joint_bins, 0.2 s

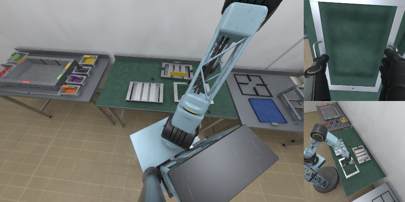R joints 54 27 -3 128 4 25 -30, 332 -417 87, 0 0 -100, 86 -50 0, 152, tips 0 -89 176, 30 94 176, 0 95 176, -30 95 176. Torso joints 551. Base. Camera 1 173 836, 46 -23 -86, -44 -90 0

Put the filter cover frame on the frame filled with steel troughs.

128 127 128 128 128 129 128 255 128 126 127 128 130 127 128 128 128 128 128 128 128 128 128 128
